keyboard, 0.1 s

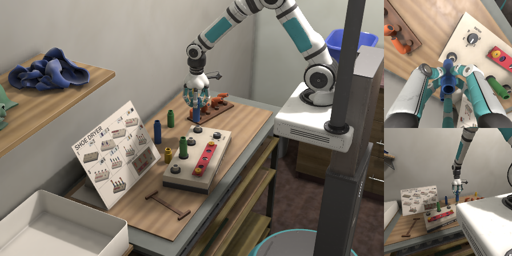R 18 1171 2074, 0 100 0, -65 0 -76, 25, tips 0 -21 147, 20 -7 147, 11 18 146, -12 16 147, -19 -5 146. Base. Camera 1370, 0 53 85, 100 0 0

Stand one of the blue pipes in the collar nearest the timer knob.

> d1 f5 s3 x15 index 0 1 -1 little 0 -1 0
